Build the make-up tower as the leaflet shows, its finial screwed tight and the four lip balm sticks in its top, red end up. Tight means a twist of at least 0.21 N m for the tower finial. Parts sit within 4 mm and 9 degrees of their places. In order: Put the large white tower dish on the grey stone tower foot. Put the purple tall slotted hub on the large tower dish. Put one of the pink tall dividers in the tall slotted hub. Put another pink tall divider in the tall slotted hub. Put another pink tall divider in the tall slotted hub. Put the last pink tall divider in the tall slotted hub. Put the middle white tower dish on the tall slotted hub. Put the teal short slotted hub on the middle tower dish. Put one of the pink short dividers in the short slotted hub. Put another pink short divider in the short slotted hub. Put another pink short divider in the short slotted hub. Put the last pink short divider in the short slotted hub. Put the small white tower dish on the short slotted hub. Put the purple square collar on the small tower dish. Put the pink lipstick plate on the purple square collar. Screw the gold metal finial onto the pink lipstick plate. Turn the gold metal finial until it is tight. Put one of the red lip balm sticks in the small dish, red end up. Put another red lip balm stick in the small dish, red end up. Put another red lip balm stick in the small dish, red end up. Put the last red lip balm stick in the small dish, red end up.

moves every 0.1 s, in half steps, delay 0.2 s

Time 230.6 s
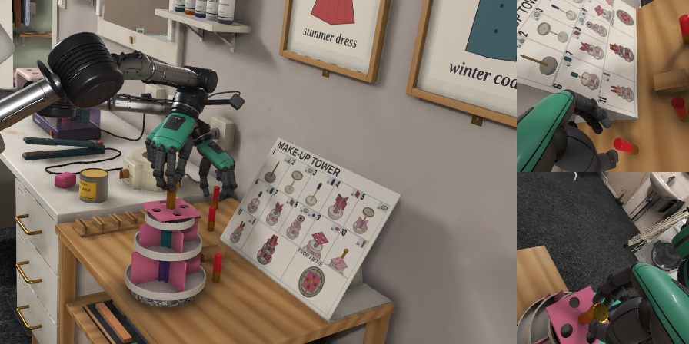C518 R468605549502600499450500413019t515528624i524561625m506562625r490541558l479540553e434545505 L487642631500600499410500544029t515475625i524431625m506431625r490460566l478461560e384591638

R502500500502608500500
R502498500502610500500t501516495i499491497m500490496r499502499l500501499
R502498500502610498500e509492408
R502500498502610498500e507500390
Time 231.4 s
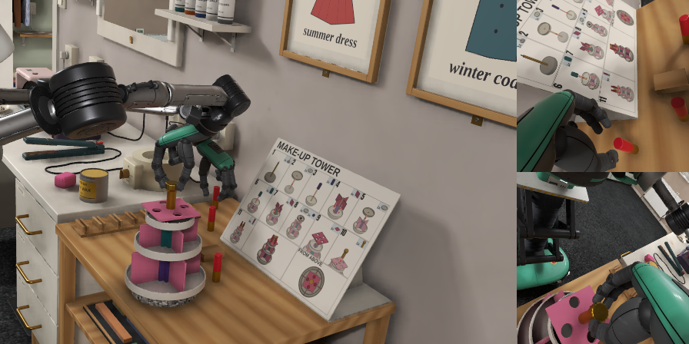C518 R468606549501600498415502552019t515528624i524561625m507563625r490543556l478542550e441551475 L487642631500600499410500544029t515475625i524431625m506431625r490460566l478461560e384591638

R502498496502610498500e465496411
R502498496502602498500
R502498498504580498500e465476461
R500498498502554498500e479488477
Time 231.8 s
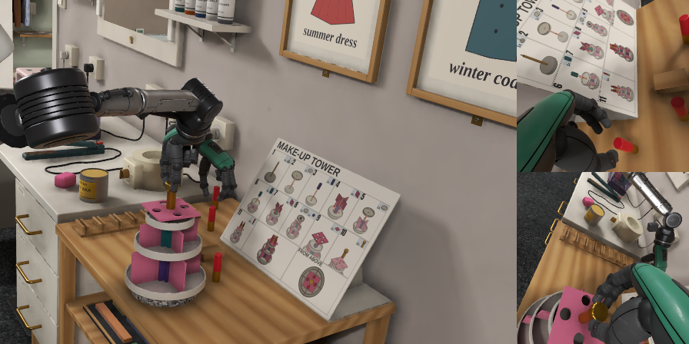C518 R468606549500600498479502598019t515528624i524561625m507563625r490543556l478542550e435549455 L487642631499600499410500544029t515475625i524431625m506431625r490460566l478461560e384591638

R500498498500528498500
hold
R500498496
hold
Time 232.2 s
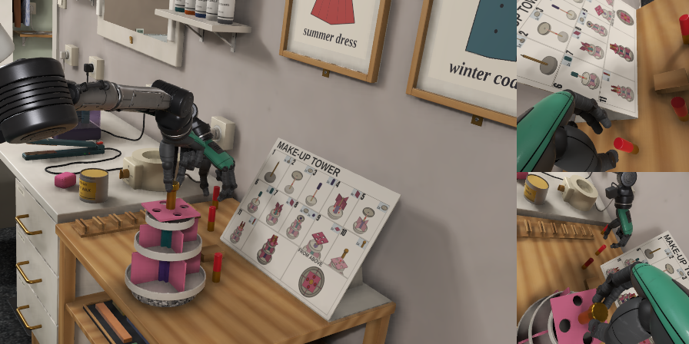C518 R469606549499600500522500597019t515528624i524561625m507562625r490543556l478542550e430546450 L487642631500600499410500544029t515475625i524431625m506431625r490460566l478461560e384590638

R500498496500498498500t501510498i499494499m499493498
R500498496500494498500t500502500i500499500m500498500
R500498496500484498500t500499500i500501500m500501500
R500500498500464498500t500499500
R500500498500442500500t500498499i500501499m500502499
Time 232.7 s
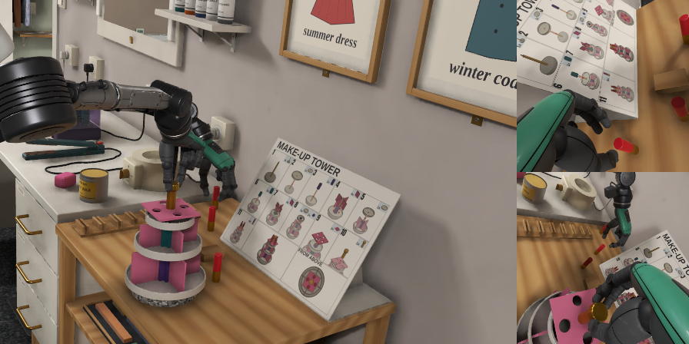C518 R469606549500600500521500598020t516528624i525562626m506563626r490543556l478542550e430546450 L487642631500600499410500544029t515475625i524431625m506431625r490460566l478461560e384591638

R500500498498418500500t500497500i500502500
R500500498498402500500t500493500i499508500m500508500r500499502l500499501
R500500500500394500500t500495501i499508500m500508500r501496504l501498505
R500500502502392500500t500497500r500499505l500499504
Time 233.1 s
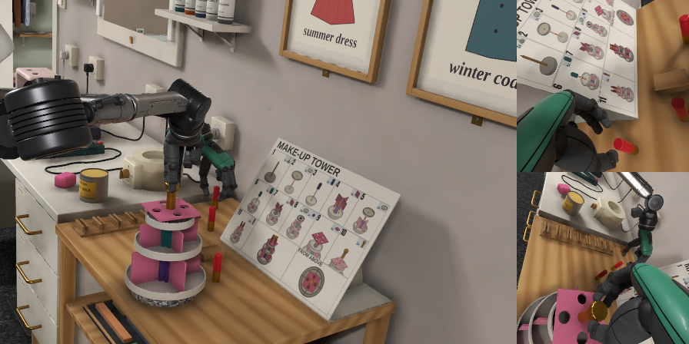C518 R469606549500600499481501598025t516526624i525566625m506566625r490543556l478542550e436553453 L487642631500600499410500544029t515475625i524431625m506431625r490460566l478461560e384591638

R500500502500392500500i500502500m500502500r500499503l501498504
R500500500498394500500m500499500r500501505l501499504e519512605
R498500500498394500500i500499500l501499504
R498500502498398500500
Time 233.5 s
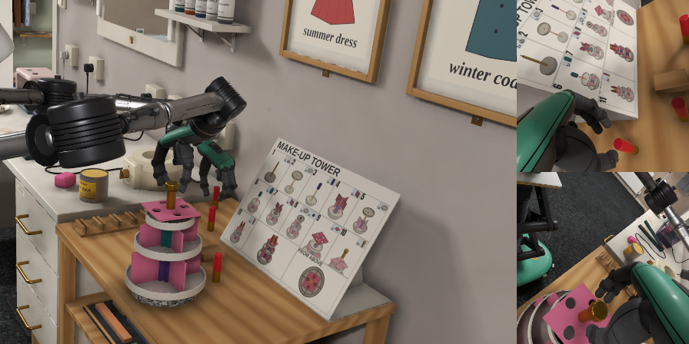C518 R469606549501600500417501556038t515521624i524573626m506574625r490541560l478540555e444560470 L487642631500600499410500544029t515475625i524431625m506431625r490460566l478461560e384591638

R500498502498408498500r500500502e490490582
R500500500498418498500l500500501e472456575
R498500500498418498500r500499501e452424579
R500498498498408496500r500499501e440420576
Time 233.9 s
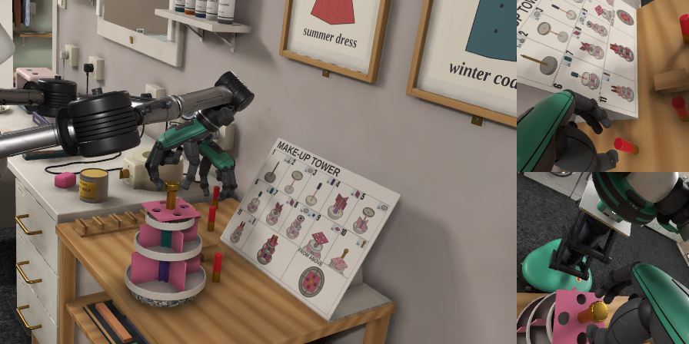C518 R468606549500600501401500486037t515521624i524572626m506572625r490541564l479539559e445561490 L487642631499600499410500544029t515475625i524431625m506431625r490460566l478461560e384591638

R502496498498398496500e450442554
R502496498498394498500
R502498498498392498500
R502498498500392498500
